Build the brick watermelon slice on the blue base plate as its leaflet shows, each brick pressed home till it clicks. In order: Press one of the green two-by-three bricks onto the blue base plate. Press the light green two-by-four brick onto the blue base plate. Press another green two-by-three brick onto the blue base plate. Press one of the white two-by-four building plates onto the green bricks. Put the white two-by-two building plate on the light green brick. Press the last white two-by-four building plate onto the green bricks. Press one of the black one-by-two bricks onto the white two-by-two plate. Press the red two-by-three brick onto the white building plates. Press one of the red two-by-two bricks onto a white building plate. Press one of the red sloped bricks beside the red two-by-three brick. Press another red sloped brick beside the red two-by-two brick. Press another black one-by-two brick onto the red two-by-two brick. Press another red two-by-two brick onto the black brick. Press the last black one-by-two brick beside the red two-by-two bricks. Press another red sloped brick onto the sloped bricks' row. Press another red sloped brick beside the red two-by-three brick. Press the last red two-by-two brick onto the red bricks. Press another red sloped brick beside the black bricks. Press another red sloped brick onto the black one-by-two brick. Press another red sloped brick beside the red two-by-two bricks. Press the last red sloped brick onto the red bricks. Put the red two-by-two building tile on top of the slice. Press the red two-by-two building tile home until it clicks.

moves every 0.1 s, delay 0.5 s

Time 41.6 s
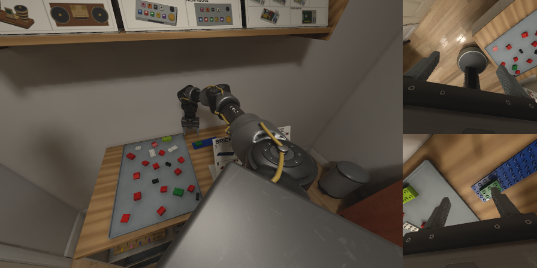C541 R482655424500600500600500494078e518566379 L365557270500600500558500582110e401491216 E446541

R503501501 L502499503
R503501501 L501500503
hold
hold
hold
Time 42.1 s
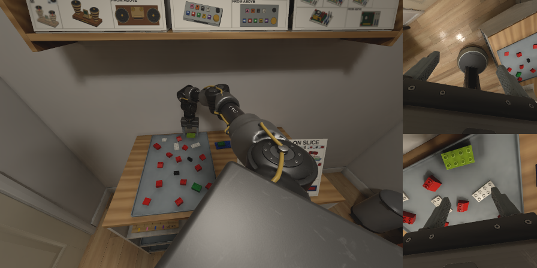C541 R483655424500600500600500494078e519566380 L365557270500600500558500582110e401491217 E446541

hold
hold
hold
R500505508504500500500
R500510517509500500500
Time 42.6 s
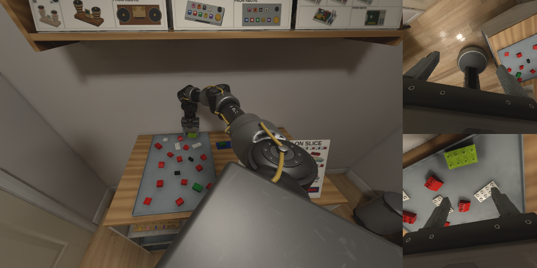C541 R483655424500600500600500494078e519566380 L365557270500600500558500582110e401491217 E446541

R501515527514500499500
R501517532517500499500
R501516529516500499500
R500513522513500499500
R500514512
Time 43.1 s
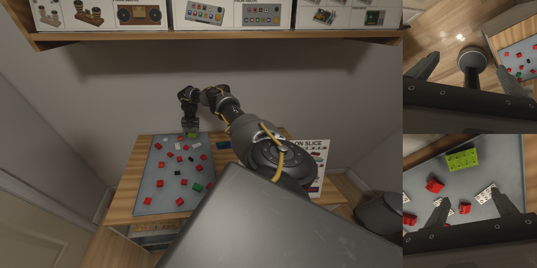C541 R483657427500600506600500494078e520568379 L365557270500600500558500582110e401491217 E446541

R500517504
R499516501
R499513500
R500508500501500501500
R500505499
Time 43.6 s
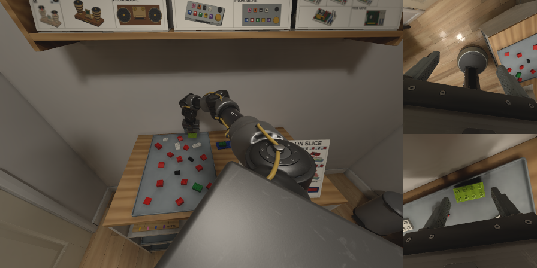C541 R483666440502596529600499494078e519574378 L365557270500600500558500582110e401491217 E446541

hold
hold
R500499500500500500460
R500500500500500500460
R500500500500500500460
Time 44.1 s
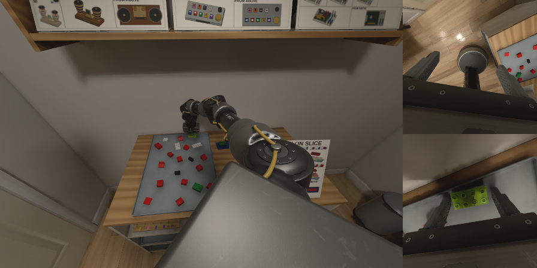C541 R483672440501596530600500494078e517578377 L365557270500600500558500582110e401491217 E446541

R500500500500500500460
R500500500500500500490
R500500500500500500490
R500500500500500500490
hold
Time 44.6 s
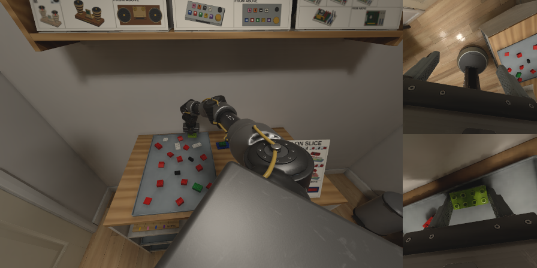C541 R483672440501596530600500494063e517578377 L365557270500600500558500582110e401491217 E446541

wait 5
R500497499
R500495497
R501494492
R502495487
R502497480
R502499476
R502502480e514495502
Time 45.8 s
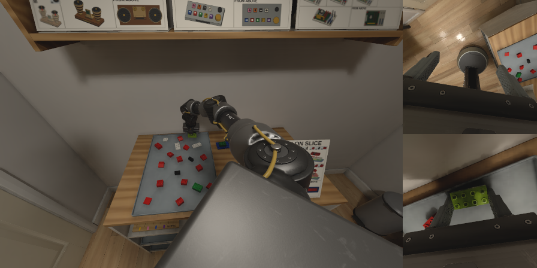C541 R483671440501596530600500494063e518577378 L365557270500600500558500582110e401491217 E446541

R502504485
R501505491
R500505496500500500515
hold
hold
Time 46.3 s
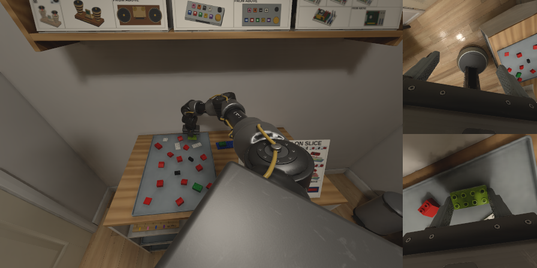C541 R484670430501595530600500494063e528574379 L365557270500600500558500582110e401491217 E446541

hold
hold
R500496500
R500492500
R500487500
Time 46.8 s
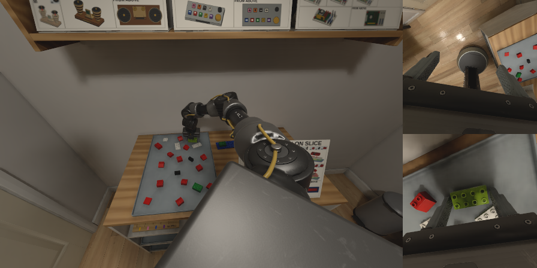C541 R484672428501595530600500494078e529575379 L365557270500600500558500582110e401491217 E446541

R500484500499499499500
R500485500499496499500
R500489499499492499500
R499495500498485498500
R499499501496479497468
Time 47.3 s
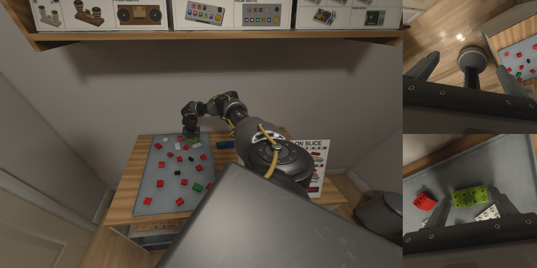C541 R484669428501595530600500494078e530573380 L365557270500600500558500582110e401491217 E446541

R500501500495473496500
R500502499495468495500
R499501500495465495500
R499501500494463495500e488494500
R499501500494462495500
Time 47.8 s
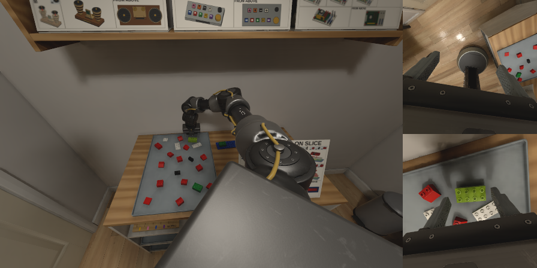C541 R484664428499596526599497516078e531570380 L365557270500600500558500582110e401491217 E446541

R500501500494462495500
R501502499494464495500
R501501500495467495500
R500500500496471495500
R500500500496475496500
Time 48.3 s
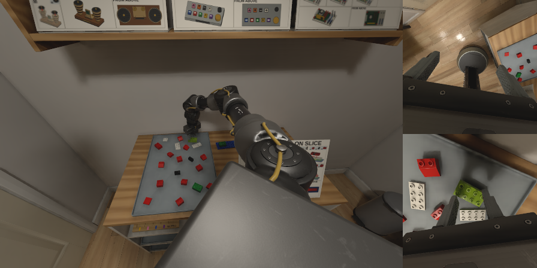C541 R484665428494599513568494573046e527568380 L365557270500600500558500582110e401491217 E446541

R501501499497482497500
R501501499499489498500
R501500500500495499500
hold
hold
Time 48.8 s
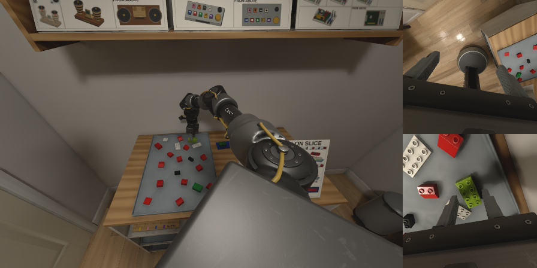C541 R484665428498600501516499599046e514569378 L365557270500600500558500582110e401491217 E446541

hold
R500505499
R501510499
R501512500499500500500
R500511501
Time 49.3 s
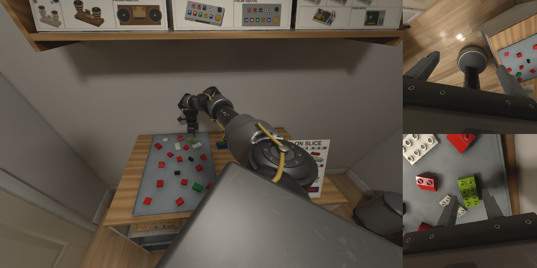C541 R484666428500600500505500600046e512569378 L365557270500600500558500582110e401491217 E446541

R499508500
R499504500501500500460
R500502500501500500460
R500501499500500500460
R499500499500500500461
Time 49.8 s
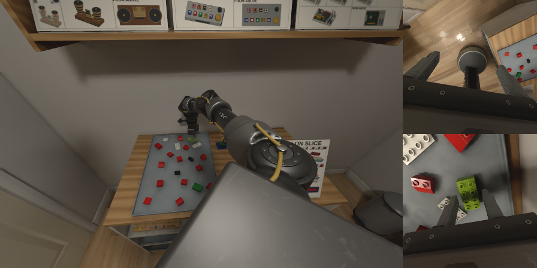C541 R485670428500600499506501600046e509574376 L365557270500600500558500582110e401491217 E446541

R499500500
hold
hold
hold
hold
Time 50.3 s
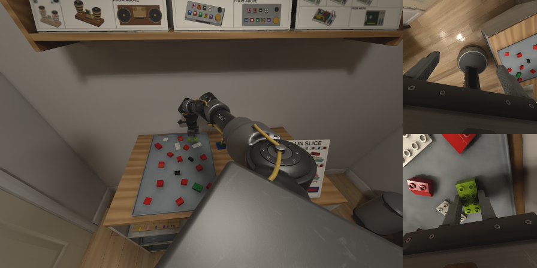C541 R484672428500600500506500600030e509575376 L365557270500600500558500582110e401491217 E446541

R500494500
R500488500
R501480499
R503475499
R509480498499499500500
R518489497499498500500
R534495495500497500500
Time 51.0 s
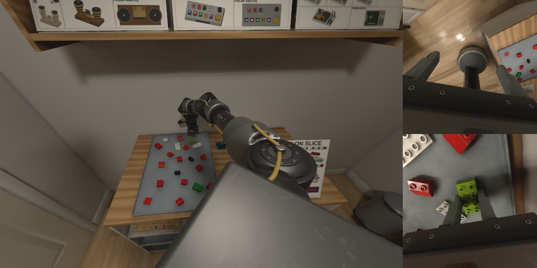C541 R484670428500600500506500600030e510573377 L365557270500600500558500582110e401491217 E446541

R548497493500496500500e556485506
R559498492500495501500e563486503
R563498490499495501500e563492498
R564498490499495500500e561498492
R563499490500494500500e558498490
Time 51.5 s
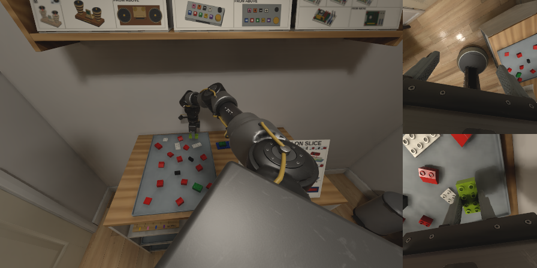C541 R490661427500600500503500600030e524564381 L365557270500600500558500582110e402491217 E446541

R562500491500494500500
R558500491500495500500
R550502492500496499500
R540504494500496499500
R527507496
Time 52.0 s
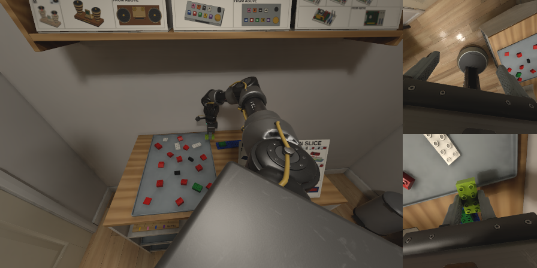C541 R522660423500600500494500600030e556560379 L365557270500600500558500582110e401491217 E446541

R516508497500499500500
R507506499
hold
hold
R500500500
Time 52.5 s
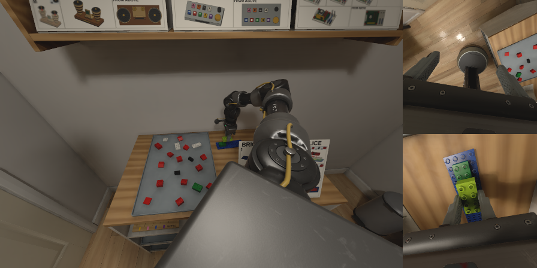C541 R548662419500600500485500599030e574560373 L365557270500600500558500582110e401491217 E446541

hold
hold
hold
hold
R500504501500499500500
R500510503
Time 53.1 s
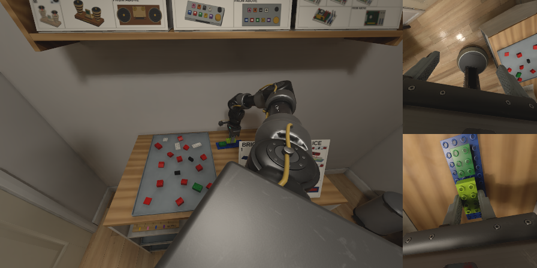C541 R551664418500600500485500599030e575561372 L365557270500600500558500582110e401491217 E446541

R499512502
R498511500
R499508500
R499506500
R500504499
R500505499
R500511500
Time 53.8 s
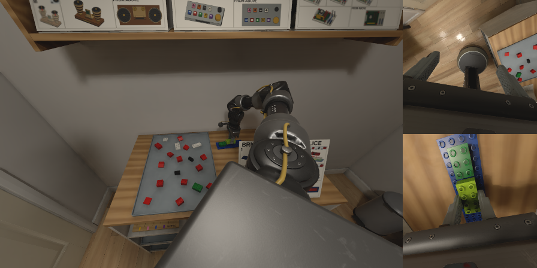C541 R551668419500600500484500599030e572562373 L365557270500600500558500582110e401491217 E446541

R500517500
R501518500
hold
hold
hold
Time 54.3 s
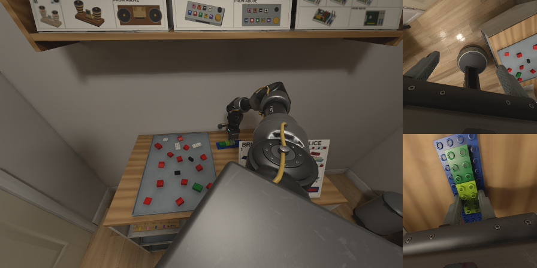C541 R551670420500600500484500599030e570563375 L365557270500600500558500582110e401491217 E446541

R501506501
R501499501499500500516
hold
R500500499
hold
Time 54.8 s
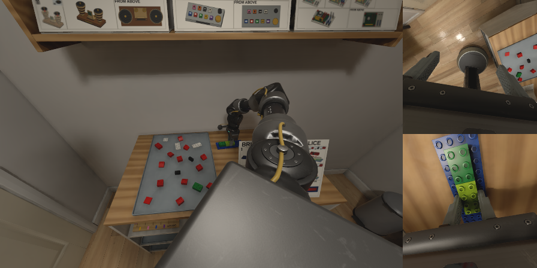C541 R551671421500600501484499599030e570564376 L365557270500600500558500582110e401491218 E446541

R499496498
R500492500
R500488501
R499482500
R497478497
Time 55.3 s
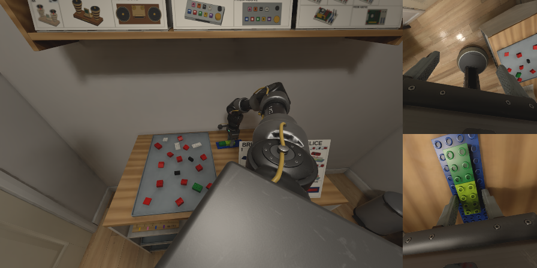C541 R551672419500600500484500599046e571563374 L365557270500600500558500582110e401491216 E446541

R489483489500503500500
R479492480500505500500
R468499468500508500500
R458501458499511500500
R455500452499512500500
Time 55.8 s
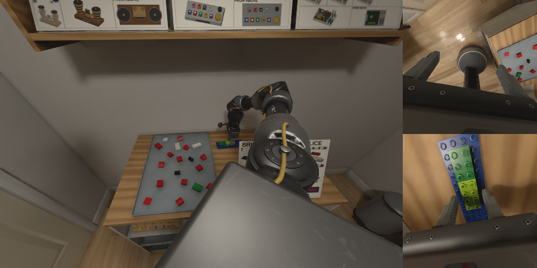C541 R551665419500600500484500599046e574561372 L365557270500600500558500582110e401491216 E446541

R455500448500512500500
R456500445500512500500
R458501444499512500500e478501510
R461502442499512500500e470501512
R463502441499513500500e464504512
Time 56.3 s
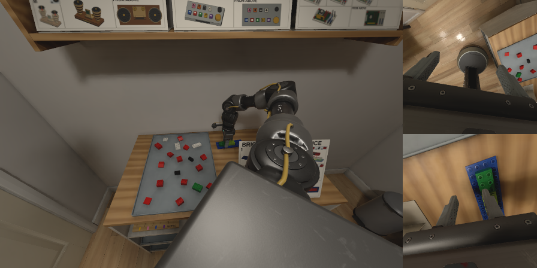C541 R535662403500600500498500600046e576560372 L365557270500600500558500582110e401491217 E446541

R466502440499513501500e458506511
R468503439499512501500
R472502443499511500500
R476502448499510500500
R483504459500508500500
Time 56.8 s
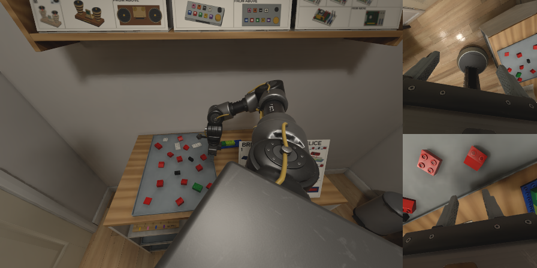C541 R513662374501600501521499598046e562562377 L365557270500600500558500582110e401491217 E446541

R489506470500506500500
R494505482499504500500
R497503492
R499501497
hold
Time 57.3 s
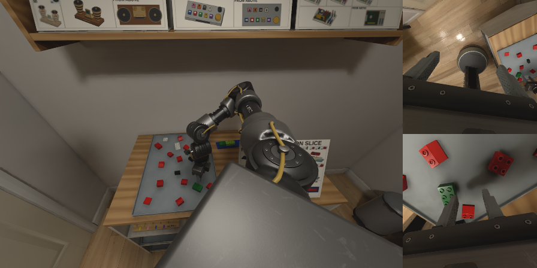C541 R498664344500600500540500592046e536567381 L365557270500600500558500582110e402491217 E446541

hold
hold
R500505500
R501510500
R501512500
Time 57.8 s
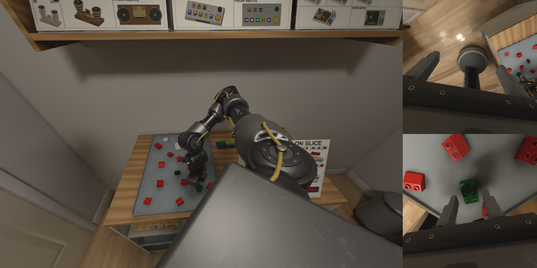C541 R496665337500600500544500590046e530569380 L365557270500600500558500582110e401491217 E446541

R501511500
R500508500
R499504500500500500460
R499502500500500500460
R499501500500500500460
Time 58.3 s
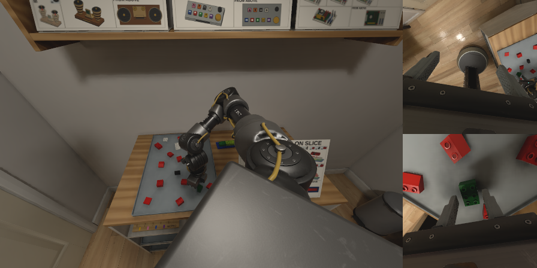C541 R496669337500600499544500590046e530572380 L365557270500600500558500582110e401491217 E446541

R500500500500500500461
hold
hold
hold
hold
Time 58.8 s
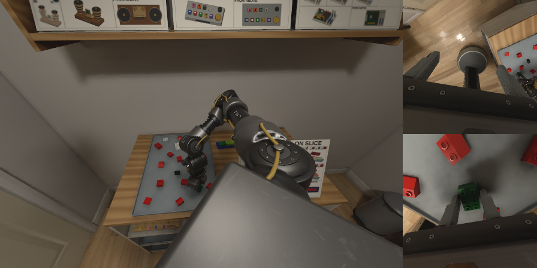C541 R496671338500600499544500590031e530573380 L365557270500600500558500582110e401491217 E446541

hold
R500493500
R500486500e498489501
R500479501e499483502
R502476503501499500500
R507482512500497500500
R512492523500496500500
R522498538500493500500
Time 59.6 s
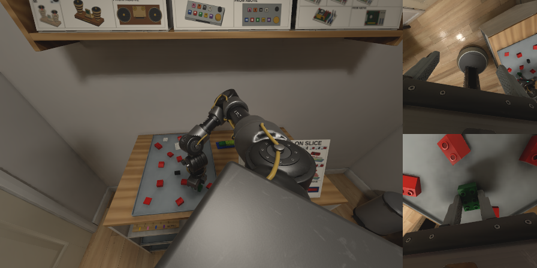C541 R496668337500600499544500590030e530571380 L365557270500600500558500582110e401491217 E446541

R529499550500491500500
R535499557500490500500
R538499558501489500500
R540498557501488500500
R542498556501488500500
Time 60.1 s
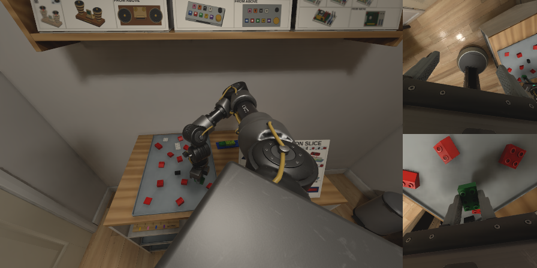C541 R501661347500600500538500592030e544564381 L365557270500600500558500582110e402491217 E446541

R544499555501489500500
R546500554501489500500
R548500553500488500500
R548499550501488499500
R549499548501488499500
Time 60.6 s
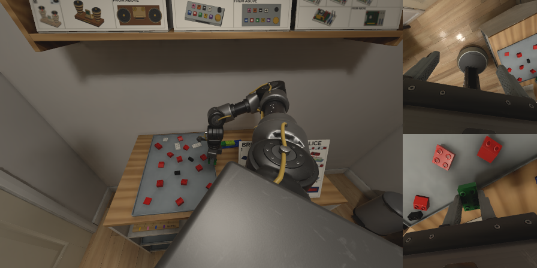C541 R521661378500600499519501598030e574561373 L365557270500600500558500582110e401491217 E446541

R549500545501489499500
R543502538501491500500
R536503531501492500500
R526506522501494499500
R516508514501496499500
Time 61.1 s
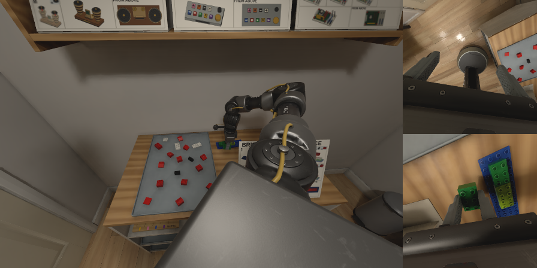C541 R547660406500600499498501600030e583560368 L365557270500600500558500582110e401491217 E446541

R507507506
R502504502
hold
hold
R500500499
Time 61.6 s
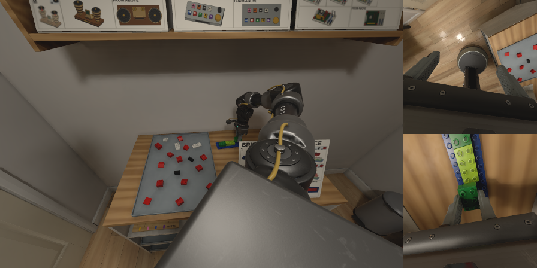C541 R564663421500600500485500599030e580562370 L365557270500600500558500582110e401491217 E446541

hold
R500501500
R500505501499500500500
R500509502
R499511502
R498511501
R498509500
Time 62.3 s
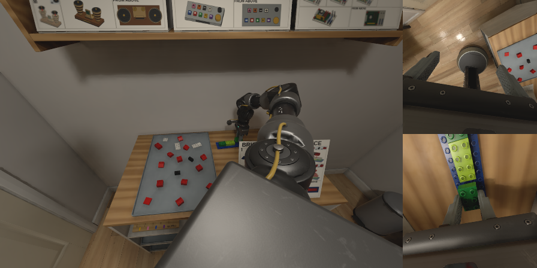C541 R565664421500600500485500599030e579562370 L365557270500600500558500582110e401491217 E446541

R500506499
R501504499
R501505500
R501510500
R501515500
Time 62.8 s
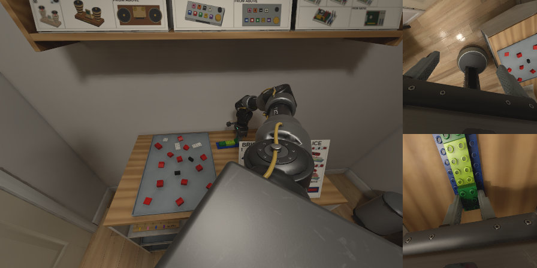C541 R564669422500600499485501599030e575565372 L365557270500600500558500582110e401491217 E446541

R501516500
R501516500
hold
hold
R500507501
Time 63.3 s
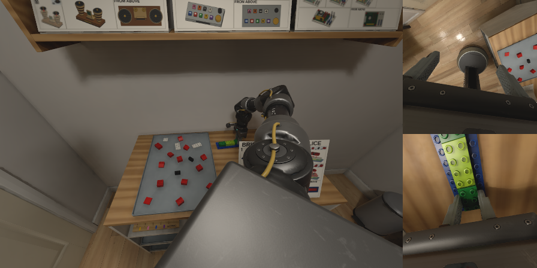C541 R565670423500600500485500599030e574566374 L365557270500600500558500582110e402491218 E446541

R501494501
R501484501
R500476499
R499481498
R499490498
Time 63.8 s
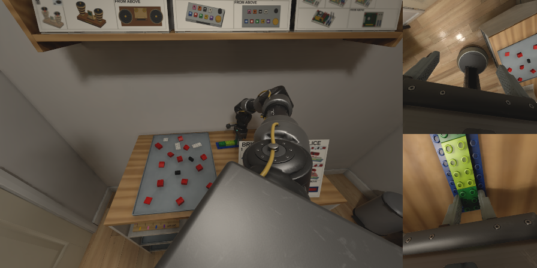C541 R565672423500600500485500599030e575566373 L365557270500600500558500582110e401491218 E446541

hold
hold
hold
hold
hold
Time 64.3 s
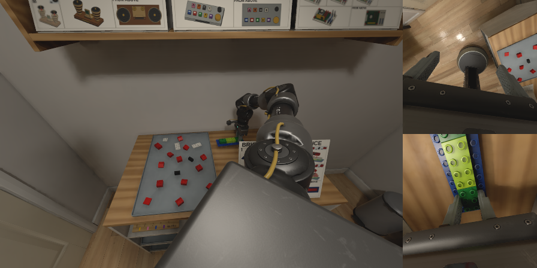C541 R565664422500600500485500599030e578563371 L365557270500600500558500582110e401491217 E446541

hold
hold
R499500500
hold
hold
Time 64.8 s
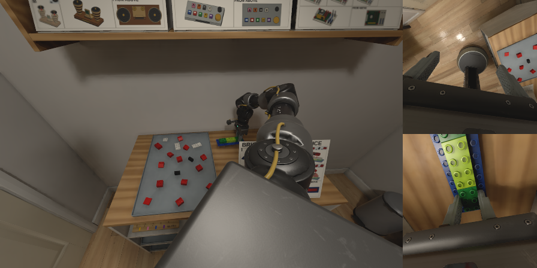C541 R565664422500600499485501599030e578563371 L365557270500600500558500582110e401491217 E446541

hold
R500502499
R500507498
R500511498
R500512498
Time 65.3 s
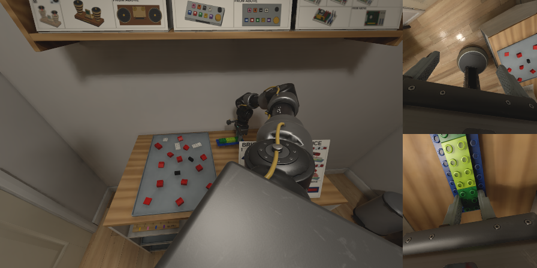C541 R564664422500600499485501599030e578563371 L365557270500600500558500582110e401491216 E446541

R501510498
R500508499
R500506500
R500504500
R500505499
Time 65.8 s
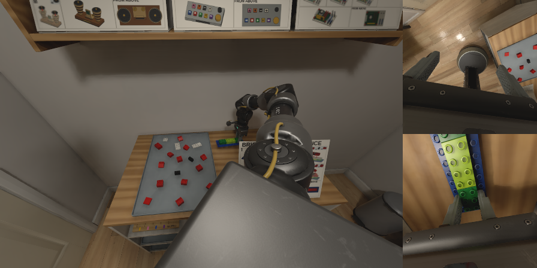C541 R564667421500600499485501599030e577564371 L365557270500600500558500582110e401491217 E446541

R500507499
R500506499
hold
hold
R499502499
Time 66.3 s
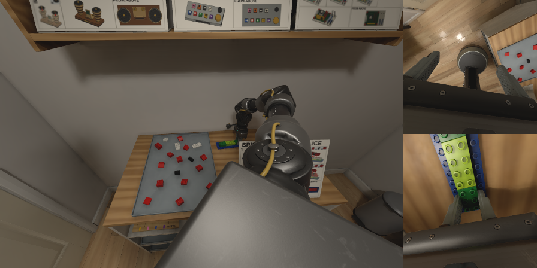C541 R565671421500600499485501599030e575565372 L365557270500600500558500582110e401491217 E446541

R499499498500500500516
hold
R500499500
hold
R500498500
